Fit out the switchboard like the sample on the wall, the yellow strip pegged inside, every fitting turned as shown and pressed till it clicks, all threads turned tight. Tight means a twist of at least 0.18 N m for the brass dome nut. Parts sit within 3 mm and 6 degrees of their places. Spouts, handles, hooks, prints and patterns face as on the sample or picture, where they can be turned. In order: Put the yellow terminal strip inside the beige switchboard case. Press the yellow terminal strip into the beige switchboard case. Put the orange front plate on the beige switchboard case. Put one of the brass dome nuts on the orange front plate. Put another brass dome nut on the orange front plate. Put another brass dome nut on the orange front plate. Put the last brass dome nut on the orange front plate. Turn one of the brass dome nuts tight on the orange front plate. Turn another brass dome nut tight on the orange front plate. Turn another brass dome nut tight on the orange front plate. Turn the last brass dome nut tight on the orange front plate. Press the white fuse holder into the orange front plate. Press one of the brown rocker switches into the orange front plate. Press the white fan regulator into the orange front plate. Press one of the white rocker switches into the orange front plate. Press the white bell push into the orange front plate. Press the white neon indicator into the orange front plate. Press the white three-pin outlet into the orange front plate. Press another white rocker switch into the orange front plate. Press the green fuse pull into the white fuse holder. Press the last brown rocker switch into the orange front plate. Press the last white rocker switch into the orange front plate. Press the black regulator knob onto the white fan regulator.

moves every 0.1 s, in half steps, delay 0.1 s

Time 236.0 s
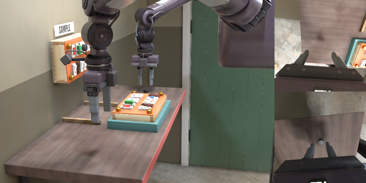C516 R507599618500600500597500474038e570498643 L474579469500600500526500596079e515487412

R502530501
R504518499
R502508499
hold
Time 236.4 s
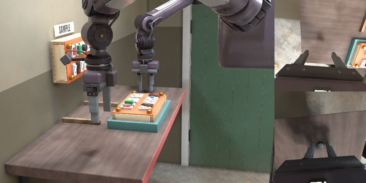C516 R507606618500600500597500474038e568501643 L474579469500600500526500596079e515487412

hold
R502498501500500500462
hold
hold
hold
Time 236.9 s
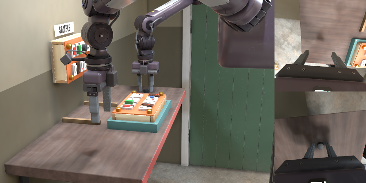C516 R507606618500600500597500474031e568501643 L474579469500600500526500596079e515487412

hold
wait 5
R501498496
hold
hold
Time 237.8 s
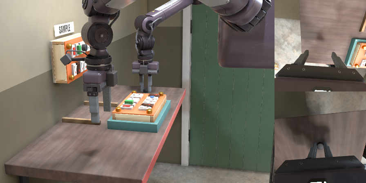C516 R507606618500600500597500474023e568501643 L474579469500600500526500596079e515487412

hold
R502486488
R498472472
R491448447
